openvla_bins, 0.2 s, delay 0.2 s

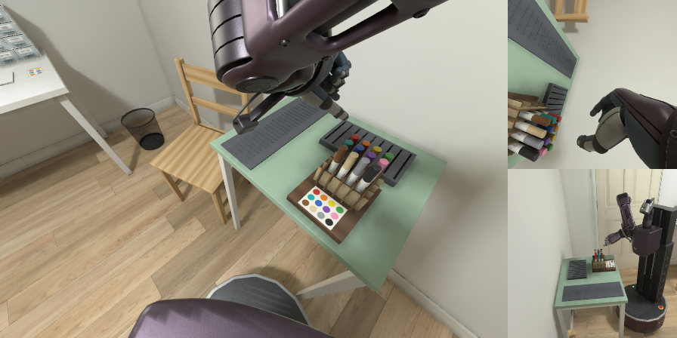R 135 -104 293, 79 39 47, 4 -80 60, 24, tips 13 14 104, 13 65 105, 5 37 62, -8 34 55, -18 33 50. Base. Camera 410, 0 -61 -79

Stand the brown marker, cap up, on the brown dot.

127 127 127 128 128 128 80 128 128 128 128 128 128 128 128 128 128 128 128 128 128 128 128 128 128
